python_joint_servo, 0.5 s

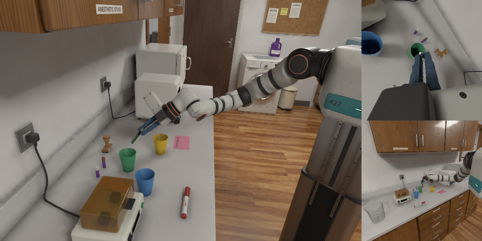R joints -1 49 96 15 -53 -10, 498 -499 181, 66 -40 -63, 17 -75 64, 8. Torso joints 922. Camera 883 182 600, -58 -70 -43, -78 62 5
arm.servo_j([-0.015, 0.855, 1.671, 0.265, -0.927, -0.176])
arm.gripper.move(0.008)
torso.move(0.922)

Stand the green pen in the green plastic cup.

arm.servo_j([0.248, 0.781, 1.513, 0.427, -1.028, -0.039])
arm.gripper.move(0.000)
